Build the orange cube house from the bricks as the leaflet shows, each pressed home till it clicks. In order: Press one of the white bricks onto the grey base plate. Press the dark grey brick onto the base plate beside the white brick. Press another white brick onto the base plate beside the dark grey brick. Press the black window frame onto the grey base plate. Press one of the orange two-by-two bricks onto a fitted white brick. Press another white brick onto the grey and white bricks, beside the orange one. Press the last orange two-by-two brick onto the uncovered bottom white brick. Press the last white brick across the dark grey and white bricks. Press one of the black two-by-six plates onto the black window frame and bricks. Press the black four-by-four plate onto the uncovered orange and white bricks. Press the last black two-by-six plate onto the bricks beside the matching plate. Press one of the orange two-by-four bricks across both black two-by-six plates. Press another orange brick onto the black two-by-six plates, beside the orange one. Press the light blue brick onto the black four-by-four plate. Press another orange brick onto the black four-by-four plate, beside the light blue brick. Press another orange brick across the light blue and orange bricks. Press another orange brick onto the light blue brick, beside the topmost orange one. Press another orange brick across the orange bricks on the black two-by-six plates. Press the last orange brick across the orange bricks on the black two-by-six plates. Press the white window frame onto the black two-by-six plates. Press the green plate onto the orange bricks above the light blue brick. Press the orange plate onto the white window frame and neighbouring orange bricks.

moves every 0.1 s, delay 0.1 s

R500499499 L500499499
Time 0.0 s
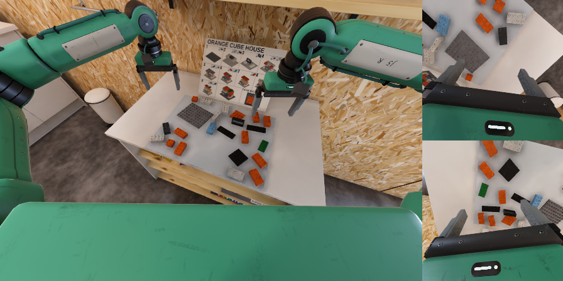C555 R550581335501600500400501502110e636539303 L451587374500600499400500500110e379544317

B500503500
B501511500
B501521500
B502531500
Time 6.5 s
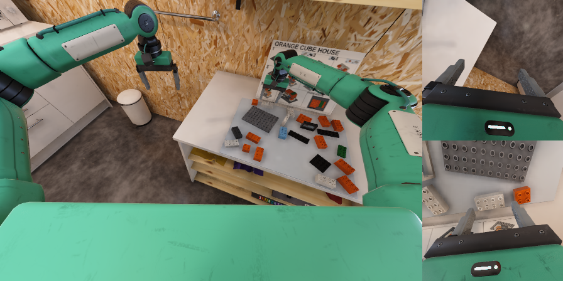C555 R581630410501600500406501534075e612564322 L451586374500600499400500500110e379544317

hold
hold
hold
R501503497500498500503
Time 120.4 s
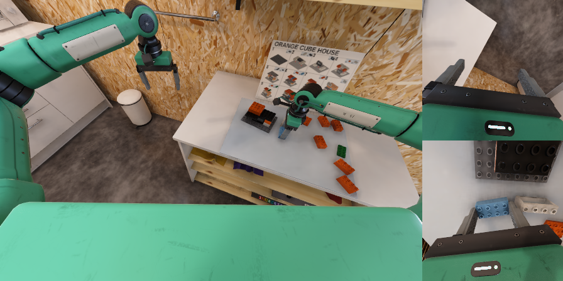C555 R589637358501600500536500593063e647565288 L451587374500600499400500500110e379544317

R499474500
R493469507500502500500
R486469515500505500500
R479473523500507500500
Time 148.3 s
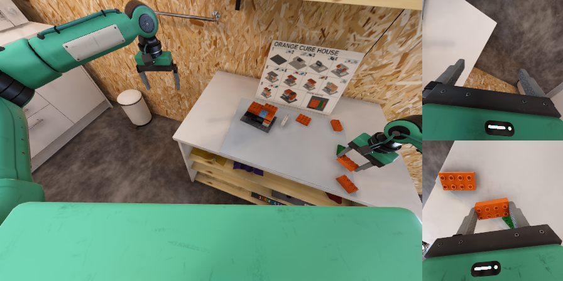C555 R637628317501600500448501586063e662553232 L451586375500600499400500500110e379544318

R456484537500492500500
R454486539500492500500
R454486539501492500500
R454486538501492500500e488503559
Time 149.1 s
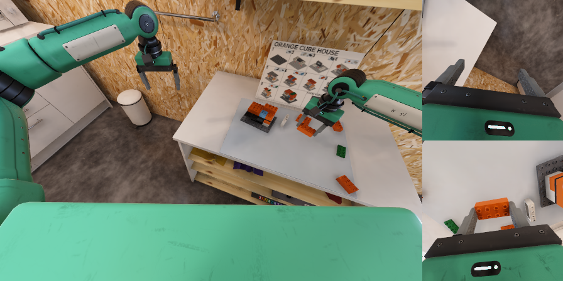C555 R598616351501600499429501570063e652558280 L451587374500600499400500500110e379544317

R454487538500492500500
R454491539500491500500e465497552
R456496537501492500500
R465502528501494500500
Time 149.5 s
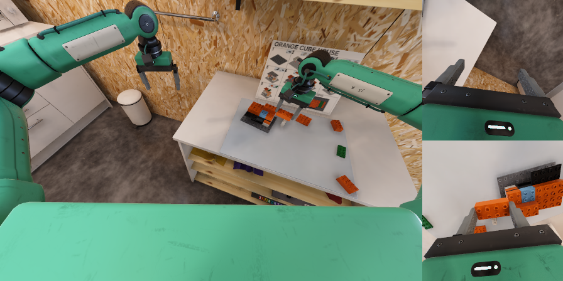C555 R577612368501600499420501561063e638557302 L451587374500600499400500500110e379544317

R478508517501496500500
R490507508
hold
hold
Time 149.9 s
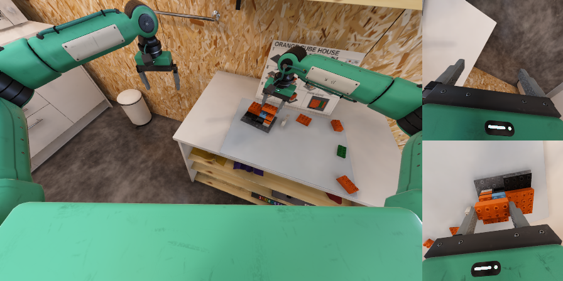C555 R569614375501600500418501557063e632558307 L451587374500600499400500500110e379544317

hold
hold
hold
R501499499
hold
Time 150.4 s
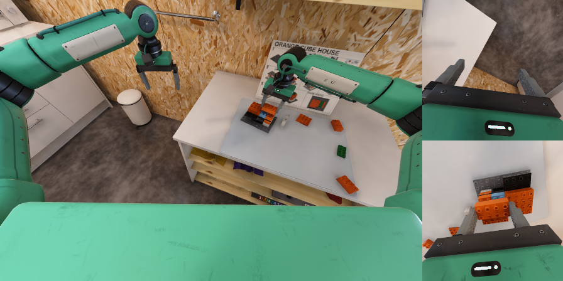C555 R569614375501600500418501557063e632558307 L451587374500600499400500500110e379544317

hold
hold
R500507499
R500514499500499501500
R501512500
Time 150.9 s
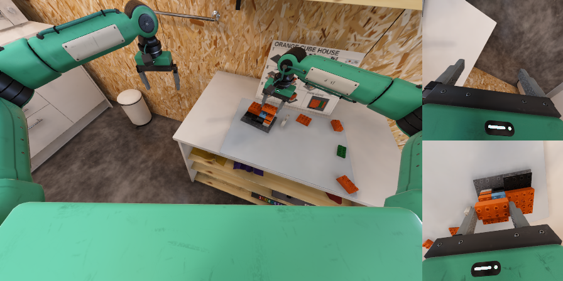C555 R569617375501600500418501557063e633559307 L451587374500600499400500500110e379544317

R502507501
R501503500
R501500499
R499500500
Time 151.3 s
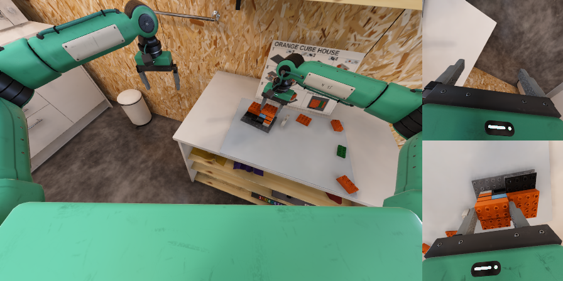C555 R570620376500600500417500556063e633560307 L451587374500600499400500500110e379544317

R498500501
R499500500
R500500499
R500502498
R500505498
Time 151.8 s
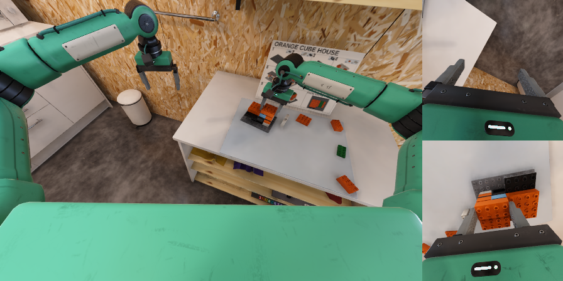C555 R570620376500600500417500556063e633561307 L451587374500600499400500500110e379544317

R500508498
R500512498
R500515498
R501515497
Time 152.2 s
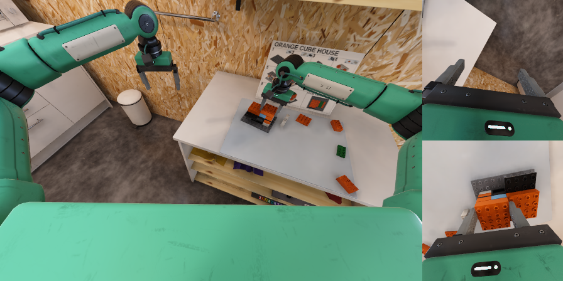C555 R570621377500600501417500556063e633561308 L451587375500600499400500500110e379544318

hold
hold
hold
R500508498
R500501499500500500513
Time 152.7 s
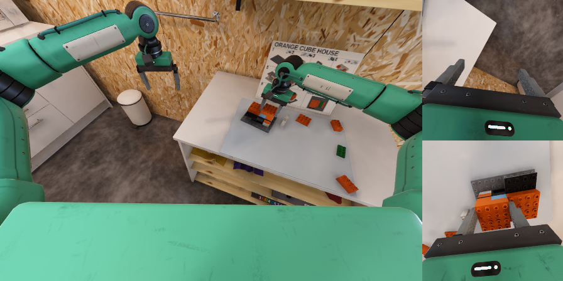C555 R570621377501600501417500556063e633561308 L451587375500600499400500500110e379544318

R500500499
hold
hold
hold
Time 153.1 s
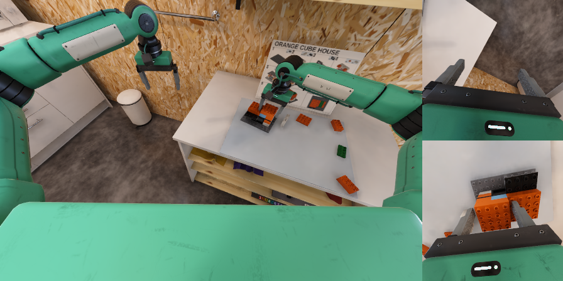C555 R570621376501600501417500556076e633561307 L451586374500600499400500500110e379544317

hold
R500499499
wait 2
R500489499
R502479497
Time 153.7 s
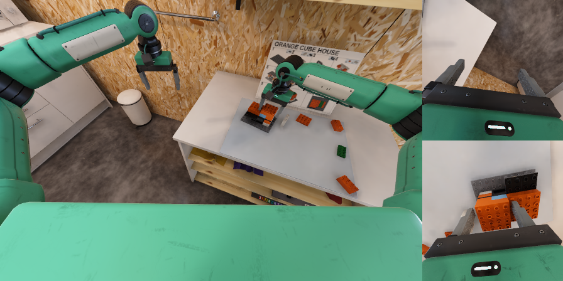C555 R570620376501600501417500556076e633560307 L451587374500600499400500500110e379544317

R512480484500503500500
R523487469500506500500
R532494459500508500500
R536499455500510500500
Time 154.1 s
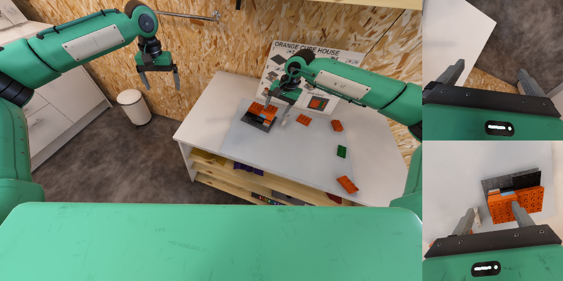C555 R577613367501600501421500561076e643558296 L451587374500600499400500500110e379544317

R536505454499510500500e530496454
R535509454499510500503
R535509454499510500500
R535509454499510500500
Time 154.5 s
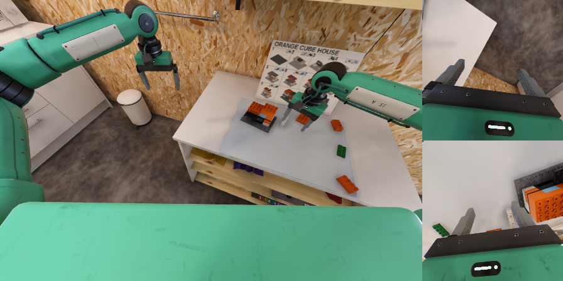C555 R593616347501600501431500573079e655557273 L451586374500600499400500500110e379544317

R536509455499510500500
R536509455499510500500
R535509454500509500500
R535509454500509500500
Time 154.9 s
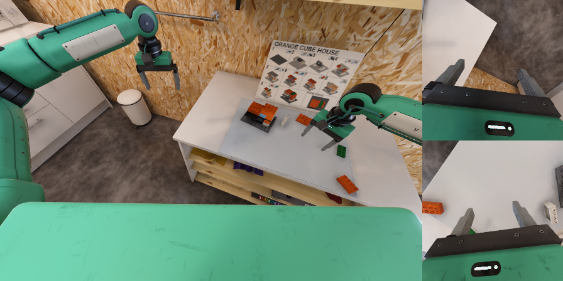C555 R609620327500600500443500582079e662555247 L451586374500600499400500500110e379544318

R534509455499510500500
R535510455499510500500
R534512456500510500500
R532514458500509500500e492491450
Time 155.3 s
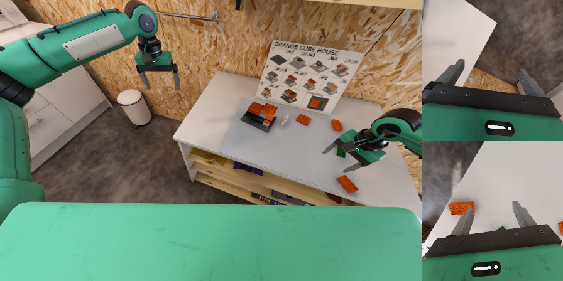C555 R625625307500600500456500590079e661550220 L451587375500600499400500500110e379544318

R525514467499507499500
R516512479499505499500
R508507489
hold
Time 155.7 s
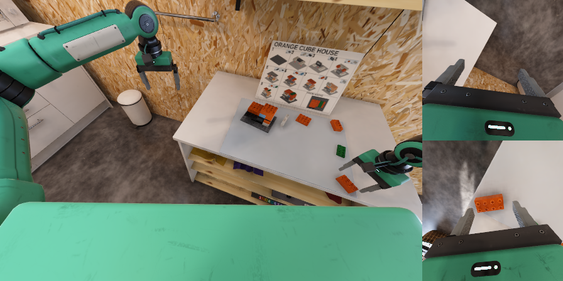C555 R635631295501600499465501594079e659548210 L451587375500600499400500500110e379544318

hold
hold
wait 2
R498499500
hold
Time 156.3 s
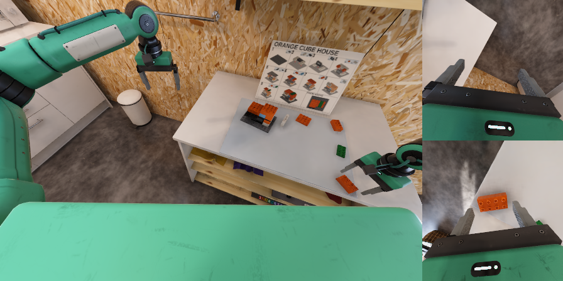C555 R635631294501600499465501594079e659548210 L451587375500600499400500500110e379544318

hold
hold
R499510499
R498520499
R498516499
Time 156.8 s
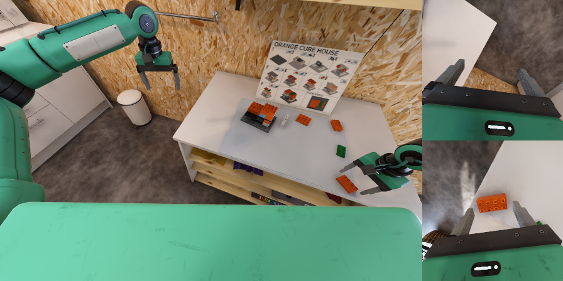C555 R635635295501600499465501594079e659548212 L451587375500600499400500500110e379544318

R499507499
hold
R499499499
R499499499501500500460
